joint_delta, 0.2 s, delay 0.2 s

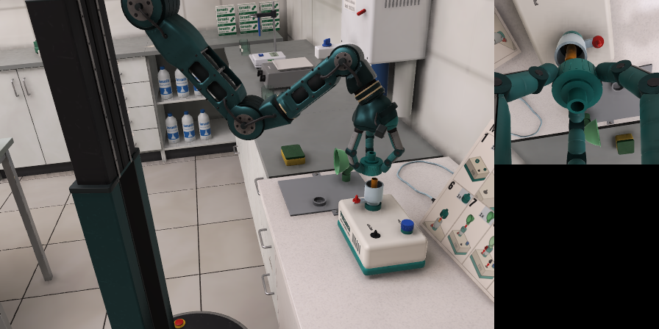R joints 9 32 97 -14 -92 -163, 570 -103 195, 0 1 -100, -86 51 1, 43, tips 0 -30 152, 26 15 152, -26 15 152. Torso joints 834. Base. Camera 418 -1030 682, -13 88 -46, 99 11 -7

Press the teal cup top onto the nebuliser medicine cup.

R513500459502545502485t500511496i485491494m514492494
